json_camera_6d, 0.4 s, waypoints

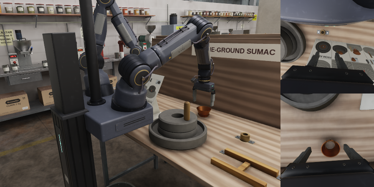R 374 49 1219, 4 96 29, -62 -20 76, 110. L -11 -20 1205, 4 96 29, -62 -20 76, 52. Base. Camera 521, -4 -96 -29
{"right": {"position": [0.374, 0.049, 1.219], "rotation": [-0.782, 0.210, -0.588, -0.622, -0.201, 0.756], "gripper": 0.110}, "left": {"position": [-0.011, -0.020, 1.205], "rotation": [-0.787, 0.214, -0.579, -0.616, -0.205, 0.761], "gripper": 0.052}, "base": [0.000, 0.000, 0.000]}

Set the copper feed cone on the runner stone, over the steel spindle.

{"right": {"position": [0.393, 0.064, 1.254], "rotation": [-0.781, 0.217, -0.586, -0.623, -0.200, 0.757], "gripper": 0.110}, "left": {"position": [-0.011, -0.021, 1.205], "rotation": [-0.786, 0.214, -0.579, -0.616, -0.205, 0.761], "gripper": 0.052}, "base": [0.000, 0.000, 0.000]}
